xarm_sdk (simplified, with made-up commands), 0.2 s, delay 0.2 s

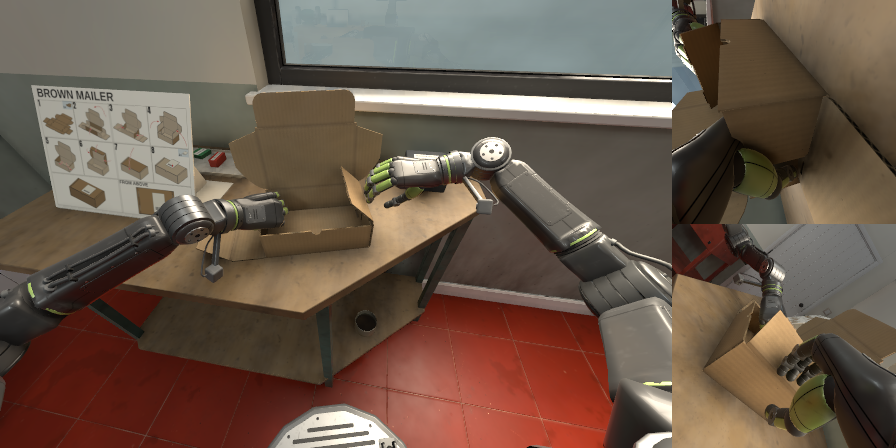R 524 -148 81, 29 50 -82, -7 86 50, 38, tips 15 20 124, 21 72 125, 4 73 125, -12 74 122, -27 76 109. L 559 108 22, 79 2 -62, -3 100 -1, 0, tips 15 -39 123, 21 -51 126, 3 -50 123, -12 -48 121, -27 -52 108. Base. Head -5 44. Camera 102 -9 421, 72 -7 -69, -9 -100 0
right.set_servo_cartesian([524.4, -148.2, 80.9, 148.6, 16.4, 175.0])
right.set_gripper_position(336)
right.move_thumb(15.2, 19.8, 124.3)
right.move_index(20.7, 72.2, 125.5)
right.move_middle(4.2, 73.3, 125.4)
right.move_ring(-12.2, 73.9, 121.9)
right.move_little(-27.2, 76.0, 109.0)
left.set_servo_cartesian([558.8, 108.0, 21.9, -179.5, 51.8, -178.0])
left.set_gripper_position(0)
left.move_thumb(15.4, -38.6, 123.5)
left.move_index(20.6, -50.6, 125.7)
left.move_middle(3.5, -49.7, 123.2)
left.move_ring(-12.0, -47.8, 121.3)
left.move_little(-27.3, -51.8, 108.4)
base.move(0.0, 0.0, 0.0)
head.move(-5.2, 43.8)

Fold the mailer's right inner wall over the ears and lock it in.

right.set_servo_cartesian([542.7, -107.2, 79.1, 158.9, 17.1, 181.3])
right.set_gripper_position(353)
right.move_thumb(15.3, 19.9, 124.3)
right.move_index(21.6, 77.1, 125.3)
right.move_middle(4.2, 73.5, 125.4)
right.move_ring(-12.3, 73.7, 121.9)
right.move_little(-27.3, 76.0, 109.1)
left.set_servo_cartesian([556.8, 107.4, 11.7, -179.1, 53.1, -177.8])
left.set_gripper_position(3)
left.move_thumb(20.3, -75.8, 101.9)
left.move_index(18.7, -26.7, 113.4)
left.move_middle(4.5, -42.7, 119.1)
left.move_ring(-11.1, -42.5, 118.7)
left.move_little(-27.4, -51.8, 108.3)
base.move(0.0, -0.1, 0.0)
